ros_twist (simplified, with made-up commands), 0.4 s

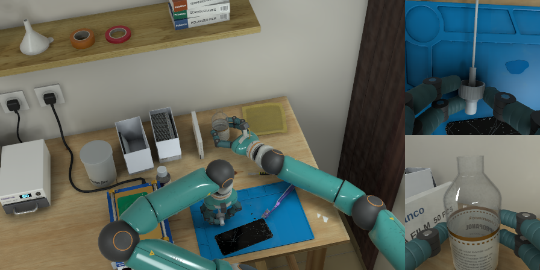R 710 369 56, 65 75 -15, 75 -66 0, 47, tips 0 -31 145, 12 33 146, -12 33 146. L 396 328 25, 13 5 -99, 35 -94 0, 18, tips 0 19 145, 12 -20 146, -12 -13 146. Camera -478 150 1315, 67 16 -73, 16 -98 -7

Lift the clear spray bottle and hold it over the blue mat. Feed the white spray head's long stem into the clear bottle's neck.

right_twist: {linear: {x: 0.000, y: 0.000, z: 0.022}, angular: {x: 0.00, y: 0.00, z: 0.00}}
right_gripper: {position: 0.033}
right_thumb: {thumb_x: 0.000, thumb_y: 0.000, thumb_z: 0.000}
right_index: {index_x: 0.000, index_y: 0.000, index_z: 0.000}
right_middle: {middle_x: 0.000, middle_y: 0.000, middle_z: 0.000}
left_twist: {linear: {x: 0.002, y: 0.000, z: 0.030}, angular: {x: -0.14, y: 0.05, z: 0.12}}
left_gripper: {position: 0.003}
left_thumb: {thumb_x: 0.000, thumb_y: 0.000, thumb_z: 0.000}
left_index: {index_x: 0.000, index_y: 0.000, index_z: 0.000}
left_middle: {middle_x: 0.000, middle_y: 0.000, middle_z: 0.000}
